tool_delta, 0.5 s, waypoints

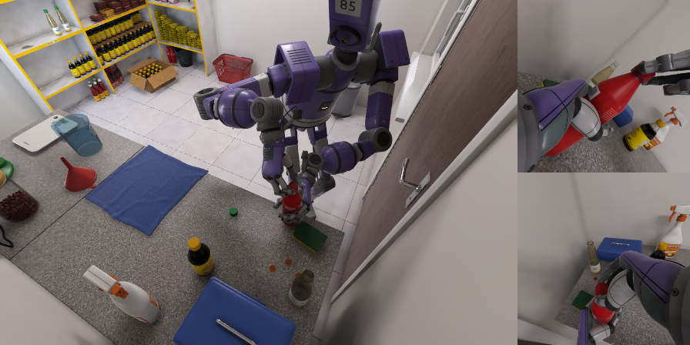R 97 554 418, 55 81 -20, -43 8 -90, 20, tips 16 29 124, 24 64 125, 5 64 125, -10 40 60. L 72 665 405, -87 14 -47, -48 0 88, 21, tips 16 -26 123, 21 -70 124, 4 -55 124, -12 -62 120. Camera 1632, 0 76 65, 100 0 0

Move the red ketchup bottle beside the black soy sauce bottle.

R500500500500500500486t504532487i498485495m500485494r500501497 L500500497500500500561t499530501i500469501m500462501r500470503
